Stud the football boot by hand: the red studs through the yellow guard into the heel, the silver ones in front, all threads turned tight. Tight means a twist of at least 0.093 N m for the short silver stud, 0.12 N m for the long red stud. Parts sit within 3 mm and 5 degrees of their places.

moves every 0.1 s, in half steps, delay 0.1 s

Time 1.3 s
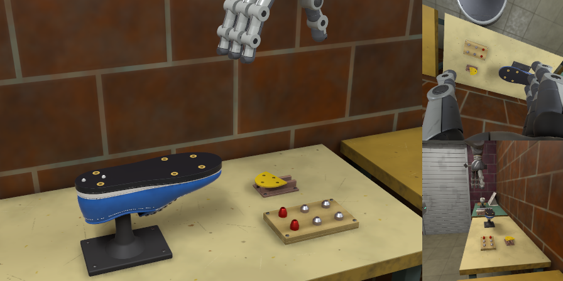C524 R528555472500600500419500441152t500408676i530590678m500590678r470590678e603456416

hold
Ri500503499r500503499
Ri500513494r500513494
Ri500520490r500520490
Ri500528483r500528483
Ri500522485r500522485
Ri500512491r500512491
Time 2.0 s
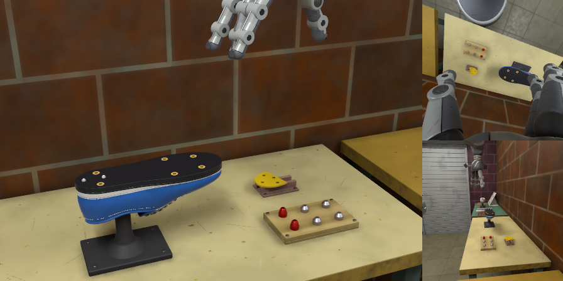C524 R528555472500600500419500441152t500407676i530615665m500590678r470615665e603456416

Ri500506494r500506494
hold
Ri500503497r500503497
Ri500503497r500503497 B500500506
Ri500503497r500503497 B500500519
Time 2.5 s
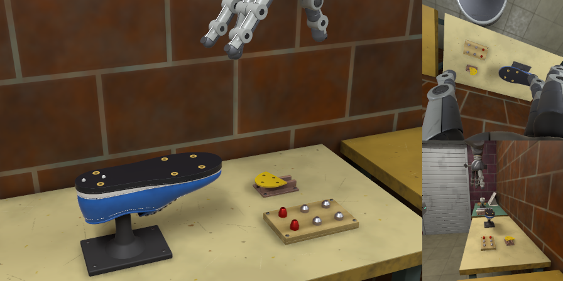C524 R528555472500600500419500441152t500407676i530620661m500590678r470620661e603456416

R499500498i500503497r500503497 B500500532
Ri500503497r500503497 B500500533
Ri500503497r500503497 B500500521
Ri500506495r500506495 B505500507
B516500500
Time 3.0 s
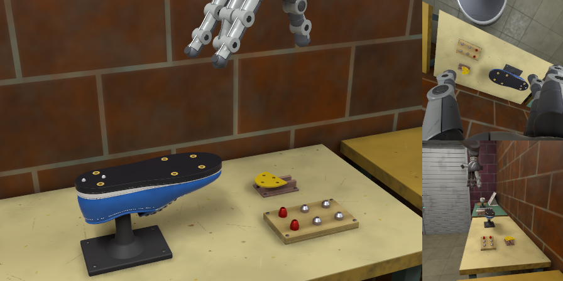C524 R520555462500600500425500434152t500407676i530618663m500590678r470618663e601456413

Ri500508493r500508493 B526500499
Ri500503497r500503497 B526500499
B515500499
hold
hold
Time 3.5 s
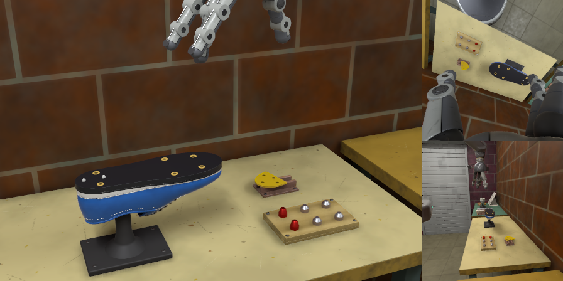C524 R513555471500600500424500434152t500407676i530624657m500590678r470624657e594456421

R502498499
hold
hold
hold
hold
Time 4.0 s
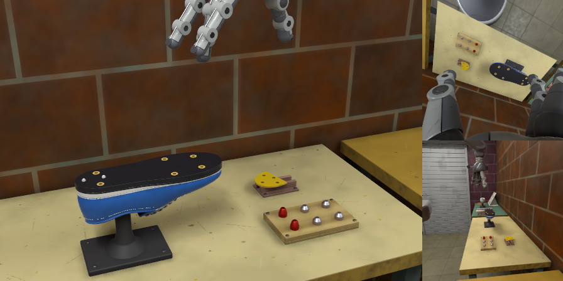C524 R514555470500600500425500434152t500407676i530624657m500590678r470624657e595456420

hold
R501502502t500507500m500494500
R502506505t500512500m500488500
R505516517t500511500m500489500
R507528530t500509499m500490499
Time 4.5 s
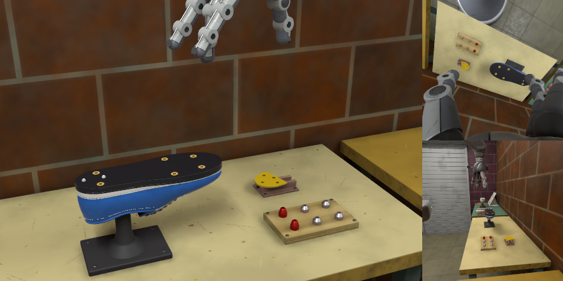C524 R514555470500600500425500434147t500414677i530624657m500584679r470624657e594456421

R512546547t500507499m500489499
R517562563500502500500t500507500m500489500
R518570571t500507500m500488500
R519574573t500507500m500487500
R518574571501502502500t500507500m500488500
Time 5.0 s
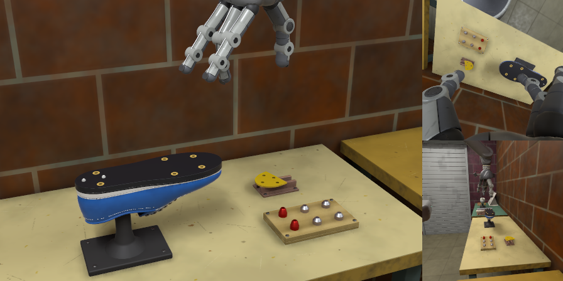C524 R519571486501600499424500435114t500427676i530624657m500564678r470624657e588459428

R518574571t500508499m500488500
R519576568t500508499m500488499
R518578566t500509500m500488495
R518578566503502501500t500509500m500488489
R516578565t500510500m500493492
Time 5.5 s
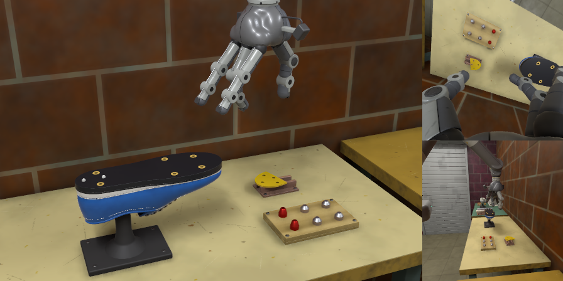C524 R524593505500600499423500436084t500438676i530624657m500545675r470624657e579467442

R515580563t500510500m500495493
R515584559t500510500m500497495
R515586554501502502500t500512493
R512588552t500512489e475556553
R512590547t500510490m500499499
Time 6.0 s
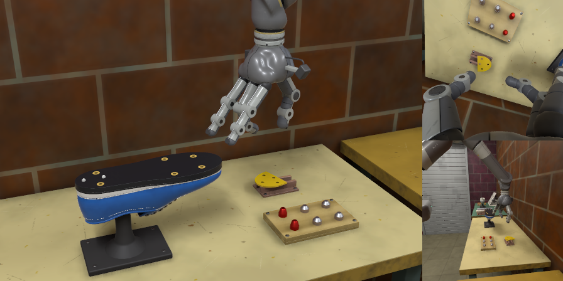C524 R529616521500600499422500437060t500453673i530624657m500537664r470624657e572481459

R508588538t500506501i500497503m500491497r500497503
R505576526t500497503i500501500m500501500r500501500
R502560514503502501500t500500496
R501540506t500504496i500500499m500498500r500500499
R502524504t500510495i500496503m500487495r500496503
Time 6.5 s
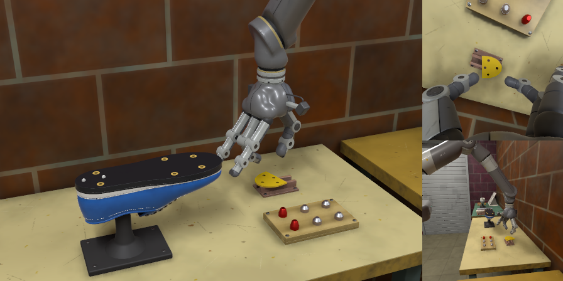C524 R531637529500600500422500438053t500460667i530624658m500536664r470624658e567496470

R501512502t500500496i500501499m500502500r500501499
R500506500i500505496r500505496
Ri500505496r500505496
Rt500497500i500504496m500504501r500504496
hold
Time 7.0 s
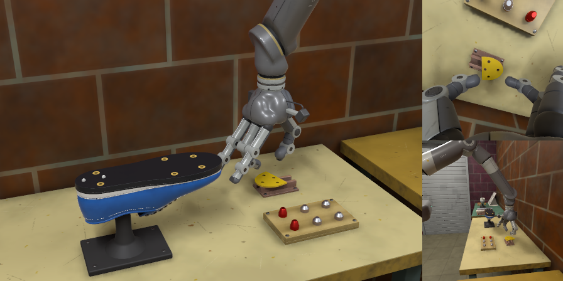C524 R531639530500600500422500438051t500462661i530623658m500536664r470623658e566498472

hold
R500502500
R500506500
R500516500
R500528500
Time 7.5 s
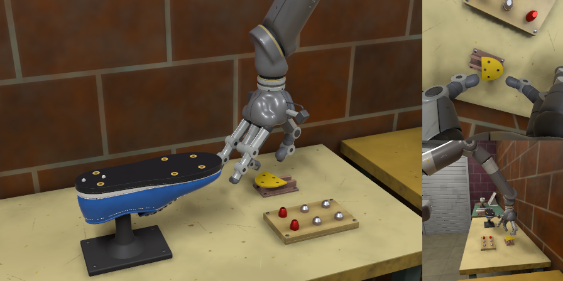C524 R531640530500600500422500438053t500461662i530624657m500537664r470624657e566498472

R500534500
R500534500
R500528500
R500524500
R498516501
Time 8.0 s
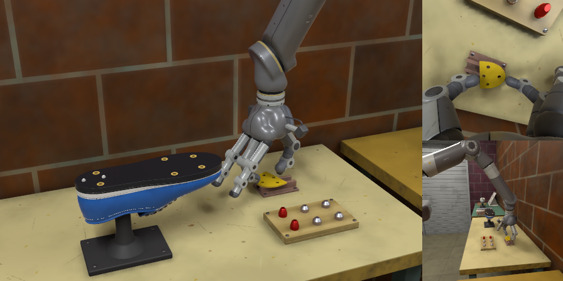C524 R531649530500600500422500438053t500461662i530624657m500537664r470624657e565504475

R500510500
R500504500
hold
hold
Rt500500499
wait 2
R500504500t500505496m500495496
R500506500t500505497
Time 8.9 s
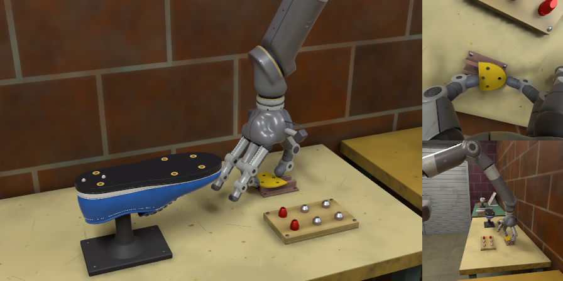C524 R531651530500600500422500438052t500461661i530624657m500537664r470624657e564506476

hold
Rt500499502i500500501m500500501r500500501
Rt500501501i500495505m500496500r500495505
Ri500493506r500493506
Rt500503499i500491508m500496498r500491508
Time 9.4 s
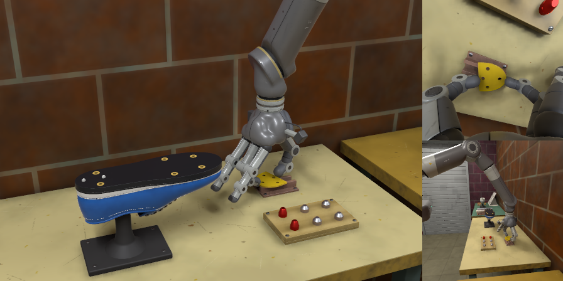C524 R531651530500600500422500438048t500463659i530624657m500534661r470624657e564506476

R502500499i500492506r500492506
R502498499i500492506r500492506
R500492500i500493505m500496499r500493505
R500474500i500494504r500494504
R500452500
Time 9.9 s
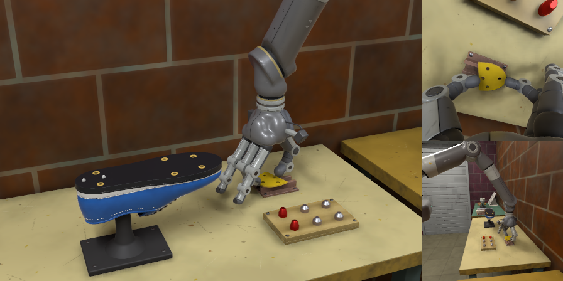C524 R531651530500600500422500438048t500463660i530611668m500534661r470611668e564505476

R500428500i500497502r500497502e508456474
R500410500499502498500i500497502r500497502
R499404498499506498500
R497402499500508500500
R490406491498506501500
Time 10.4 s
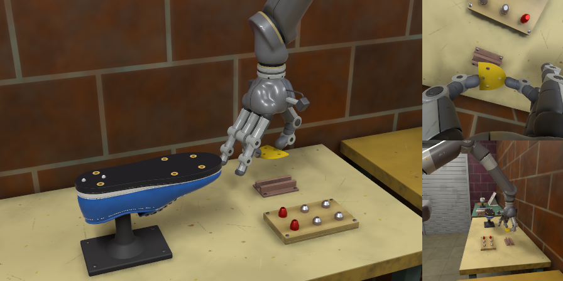C524 R531630530500600501420500440048t500463659i530606671m500534661r470606671e568493468

R477410482497506499500
R460422470499508498500
R446434458499508498500
R436450450499506498500
R430462446500506500500
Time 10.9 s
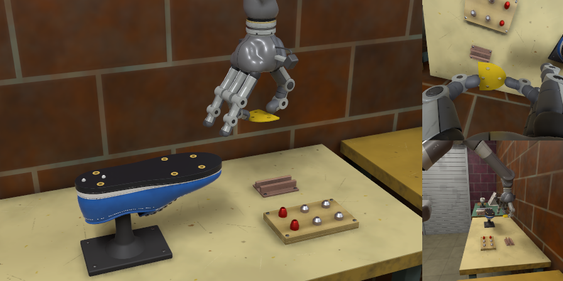C524 R523607523500600500416500445048t500463659i530606671m500534661r470606671e570481457

R427470443500506500500e471496460
R426476441500506500500
R425482439500508500500
R426486441500508500500
R426490441498506501500
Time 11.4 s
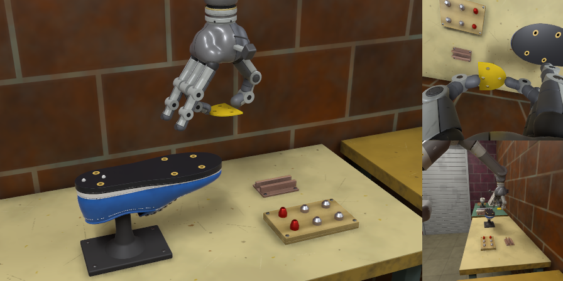C524 R502599508500600501413500451048t500463659i530606671m500534661r470606671e562480447

R423492440498506501500
R423494440500506500500
R423496440500506500500
R425498439500506500500
R425498439498506501500e460528470
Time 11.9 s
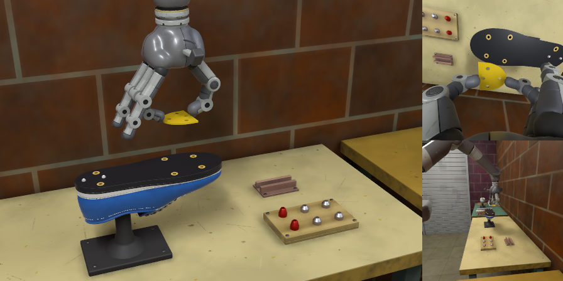C524 R481597491500600500410500456048t500463659i530606671m500534661r470606671e553485440

R425498439499506503500e460530470
R423502440501506502500e462534473
R423504440500506500500
R426508441500506500500
R436514450501506502500
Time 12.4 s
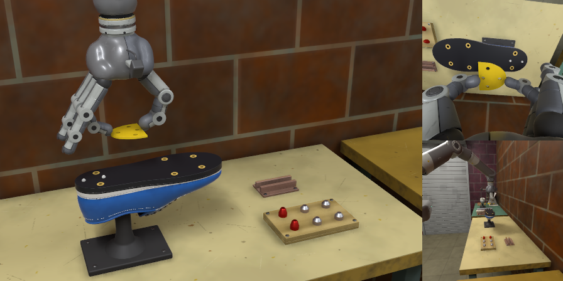C524 R459597475501600500407500462048t500463659i530606671m500534661r470606671e542494433

R449516459
R467516475
R482516488
R493512494
hold
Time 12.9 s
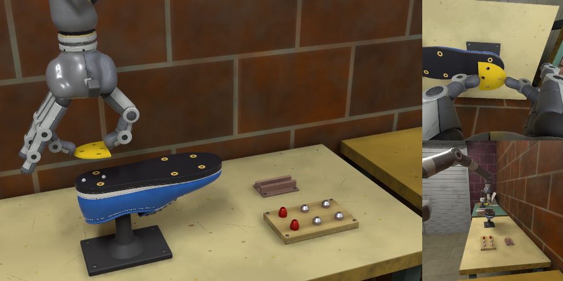C524 R447602465500600500406500465048t500463659i530606671m500534661r470606671e535504429

hold
R501500502
hold
hold
R500502500
R500506500
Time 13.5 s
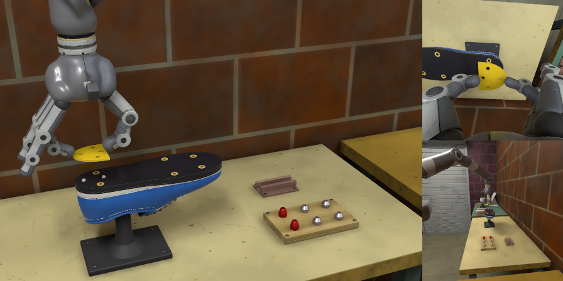C524 R447602465500600500406500465048t500463659i530606671m500534661r470606671e535505430

R500516500
R501526502
R501530502
R501530502500502500500
R500528500
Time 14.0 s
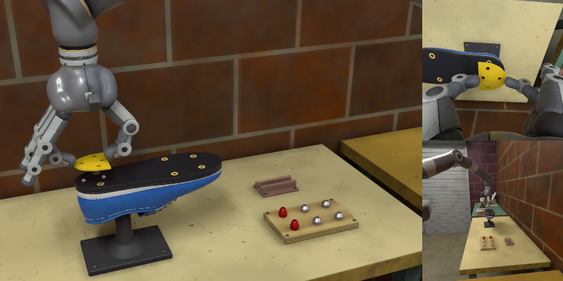C524 R447608465500600500407500465048t500463659i530606671m500534661r470606671e534507430

R500524500
R500518500
R501512502
R501508502
R500504500
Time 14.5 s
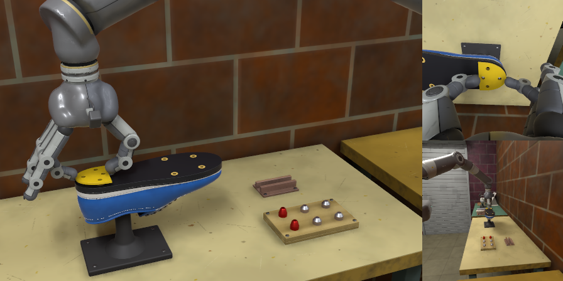C524 R447614465500600500406500465048t500463659i530606671m500534661r470606671e532510431

hold
hold
hold
Rt500502499m500498500
Rt500499500m500499500
Rt500498503m500502503
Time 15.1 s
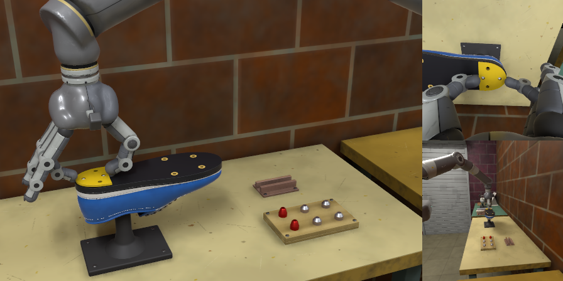C524 R447614465500600500406500465048t500463659i530606671m500534661r470606671e532510431

Rt500499502
Rt500499501i500505496r500505496
R500496500i500511492m500501501r500511492
R500494500i500512491r500512491
R500490500i500512491r500512491
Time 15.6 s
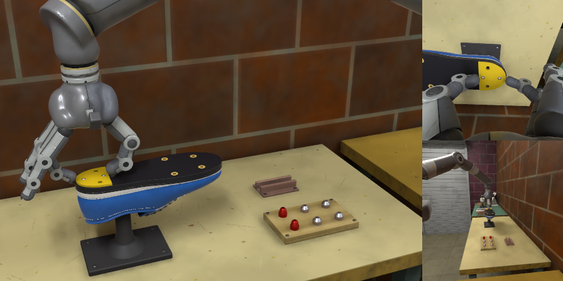C524 R447614465500600500406500465052t500462661i530612667m500537664r470612667e532510431

R501484502t500499501i500509493r500509493
R501476502i500506495r500506495
R500474500i500504497r500504497
R500478500
R502486499
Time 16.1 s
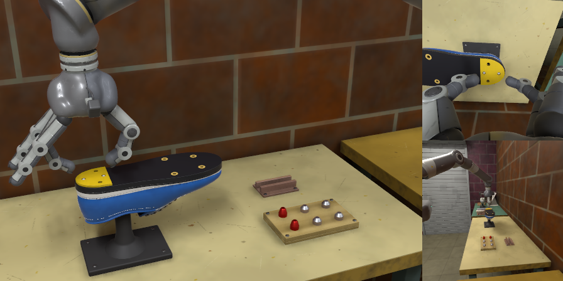C524 R446609466500600500406500465053t500461662i530624658m500537664r470624658e533507430

R502492499
R500496500
hold
R500500500
hold
hold
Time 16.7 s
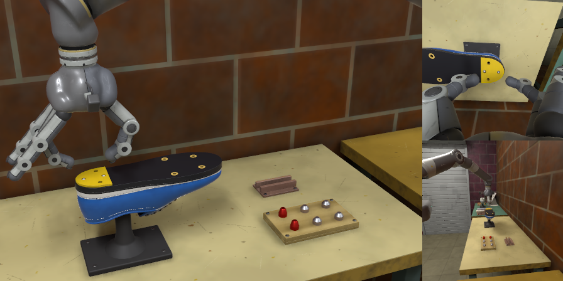C524 R447607465500600500406500465053t500461662i530625657m500537664r470625657e534507430

R503498501t500509496m500492496
R508498503t500512496m500488496
R524498509500496500500t500511496
R543496514500492500500m500494499
R569492522500490500500m500495500
R588490531500488500500t500504500m500499500
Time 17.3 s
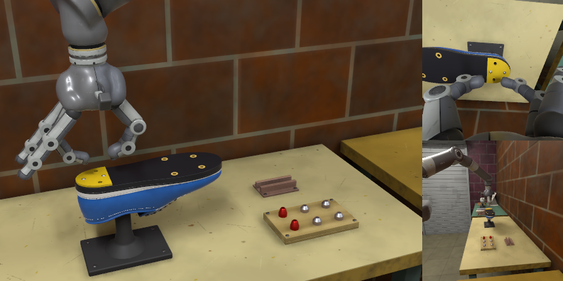C524 R452607467500600500407500463030t500472658i530625657m500526660r470625657e537501431

R599490535500486500500t500505500i500499501m500497499r500499501
R600492534499486498500t500501500i500500499m500497500r500500499e554438509
R602494532499486498500t500499500m500498500e552446508
R600496534499486498500t500500499i500498502m500495498r500498502
R601496536499486498500t500499500i500503497m500499500r500503497
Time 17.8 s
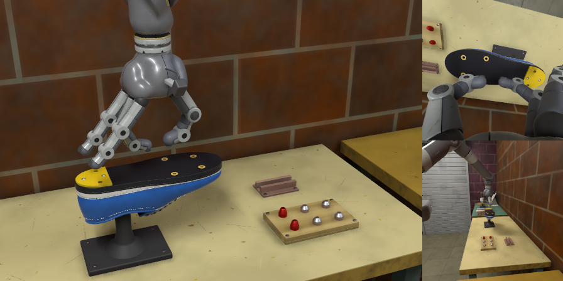C524 R478605475499600500413500451023t500475658i530622660m500522660r470622660e552483433

R600496534499486498500t500502499i500502498m500496499r500502498
R600498534499486498500t500501500i500504496m500500501r500504496
R600502534499486498500t500503499i500502498m500497499r500502498
R599504535501488497500t500502501i500505496m500502501r500505496
R599508535502486499500
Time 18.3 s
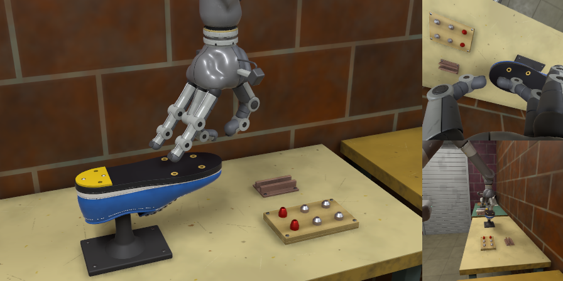C524 R504604484499600500420499440020t500476657i530620661m500519659r470620661e567472438

R600512534500486500500
R598520533499486498500i500504496r500504496
R591536532499486498500e520498522
R578554527499486498500
R544576515502486499500i500504496r500504496
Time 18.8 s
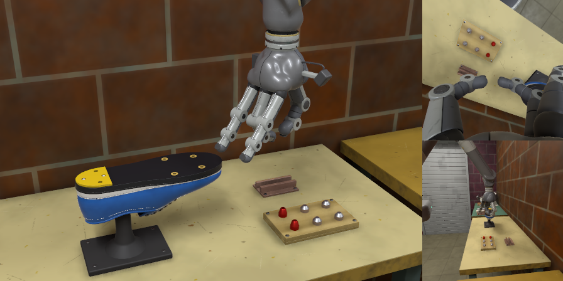C524 R534609493499600500430499429020t500477658i530622659m500520660r470622659e578468443

R509594505502488499500
R488602499500488500500
R482600495500486500500
R488584497502490499500
R489564496503494501500
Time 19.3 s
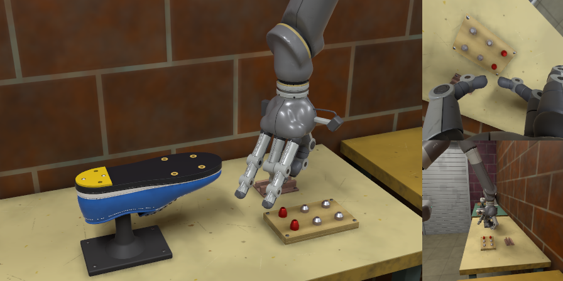C524 R537634495500600499440500420020t500477658i530622660m500520660r470622660e570480456

R494544496501496502500
R497528499
R501514502
R500504500
hold
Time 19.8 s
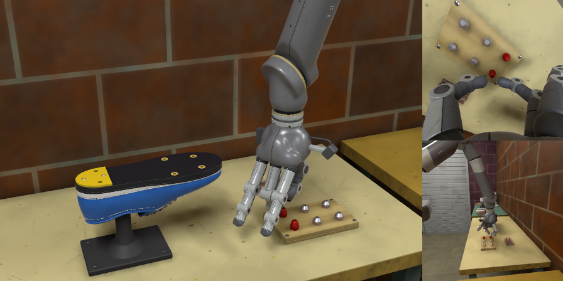C524 R536646495500600500442500418020t500477658i530622660m500520660r470622660e565488461

R500500500
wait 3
R500502500
R500504500
R500508500
R500510500
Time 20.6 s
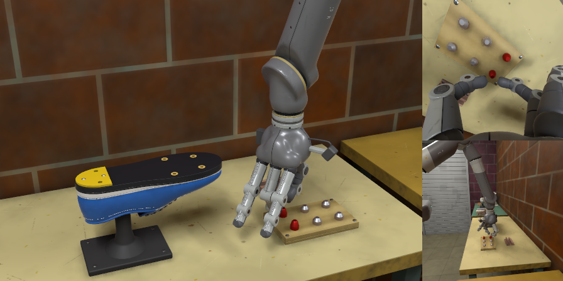C524 R536647495500600500442500418020t500477658i530622660m500520660r470622660e565489462

R500510500
R500510500
R500510500
R500508500
R500508500
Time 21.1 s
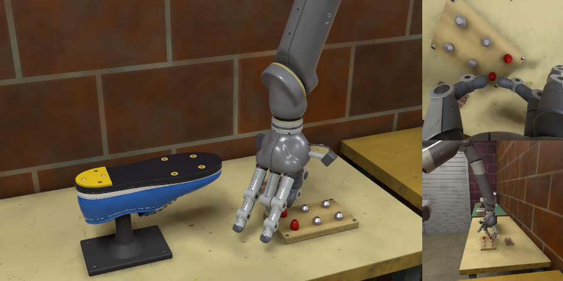C524 R536650495500600500442500418020t500477658i530622660m500520660r470622660e564491463

R500510500
R500510500
R500510500
R500510500
R500510500
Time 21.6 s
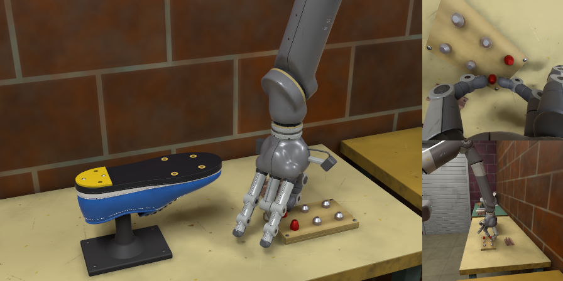C524 R536652495500600500442500418020t500477658i530622660m500520660r470622660e563493464

R500508500
R500500500
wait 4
Rt500499500
Rt500501500i500503497m500498500r500503497
R500498500t500505500m500495500
R500494500
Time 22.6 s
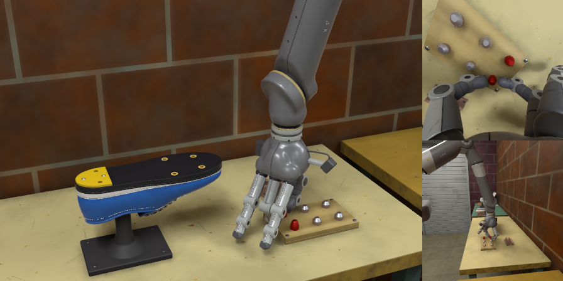C524 R536653495500600500442500418020t500477658i530622660m500520660r470622660e563494465

R500492500m500495500
Rt500499499m500499499
R500496500t500501498i500502498m500495497r500502498
R500494500t500504497i500498501m500491495r500498501
R500478500500494500500t500506497i500494504m500490495r500494504
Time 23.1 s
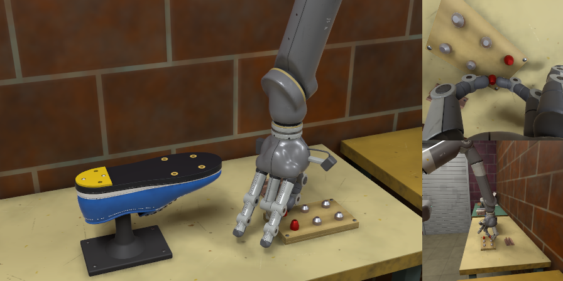C524 R536652495500600500442500418013t500480658i530620661m500516660r470620661e563493464

R500460500500484500500i500493505r500493505
R500434500500472500500t500507497i500496503m500491496r500496503
R502408499500462500500i500499501r500499501
R492396497500458500500i500501499r500501499
R478398490499458498500i500501499m500490495r500501499
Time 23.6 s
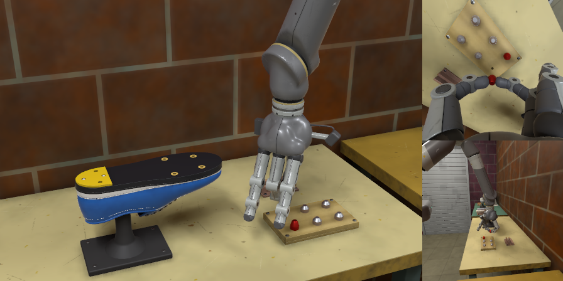C524 R536637495499600500460500408011t500481657i530608671m500515659r470608671e571482460

R452410482499458498500
R431426472499458498500e503476463
R417440465499458498500e487490471
R409452462500458500500e482500479
R406460461498458501500e476508486
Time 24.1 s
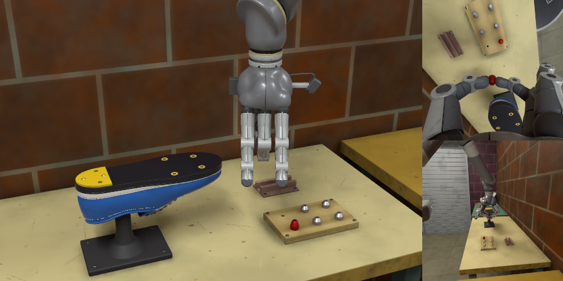C524 R521614489500600500500500400010t500481657i530604673m500515660r470604673e576472450

R405466459498458501500
R403470460500458500500
R403474460500458500500
R401478459500458500500
R401480459500458500500
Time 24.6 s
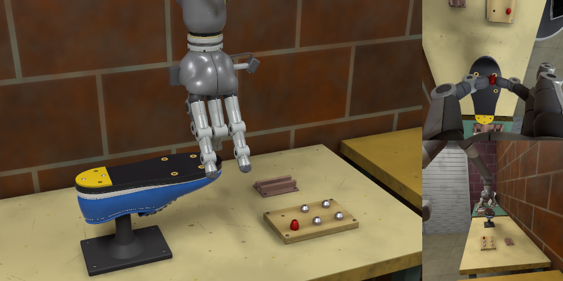C524 R495605478500600500540500408010t500481657i530604673m500515660r470604673e568477447

R401482459501458502500
R403486458501458502500
R413492462501462502500
R425498470499468503500
R435502472498472501500e463544505
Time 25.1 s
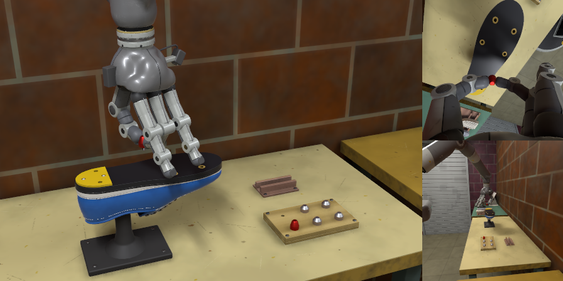C524 R468600467501600500572500431010t500481657i530604673m500515660r470604673e554488446

R441510476500478500500e469554523
R444522477501482502500e472564534
R459528486501488502500e479556527
R480526494e488532512
R494516496
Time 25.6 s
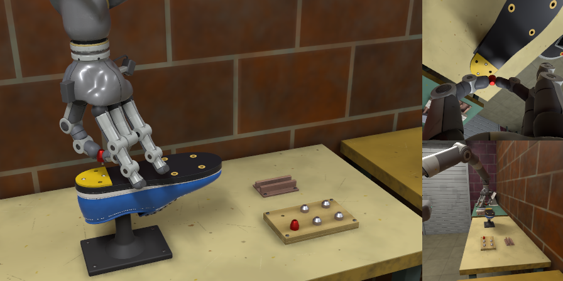C524 R453604461501600500584499447010t500481657i530604673m500515660r470604673e545503452

R499508498
hold
R500502500
R500500500
hold
hold
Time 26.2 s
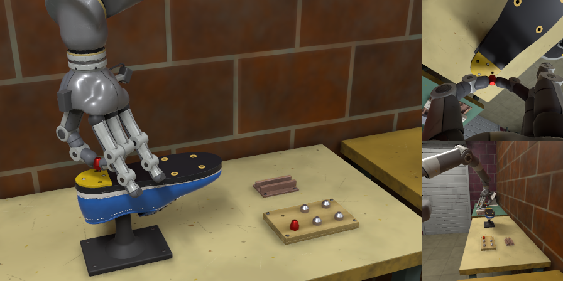C524 R451607461500600500585500447010t500481657i530604673m500515660r470604673e544505452

R500500500
R500502500
R500506500
R502510499
R502510499
R500510500
R500510500
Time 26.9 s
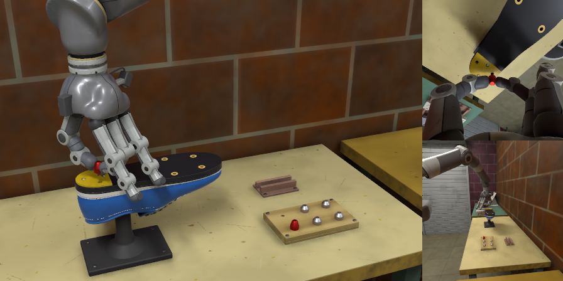C524 R451609461500600500585500447010t500481657i530604673m500515660r470604673e544506452

R500512500
R500510500
R500510500
R501508502
R503506501
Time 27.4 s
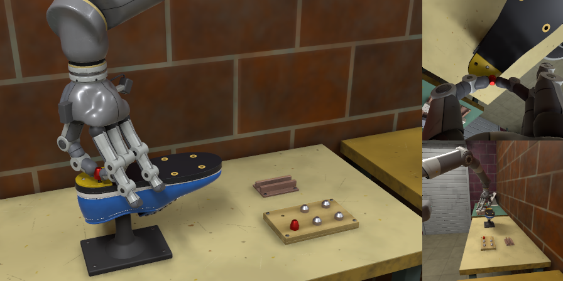C524 R451612461500600500585500447010t500481657i530604673m500515660r470604673e543507452

hold
hold
R500498500500502500500
R500498500500508500500
R500500500500520500500
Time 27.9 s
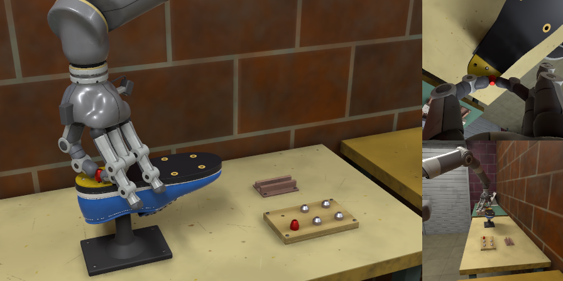C524 R451613461500600500585500447010t500481657i530604673m500515660r470604673e543507453

R500500500500554500500
R500500500500584500500
R499500498500598500500
R499500498500600500500
R500500500500600500500
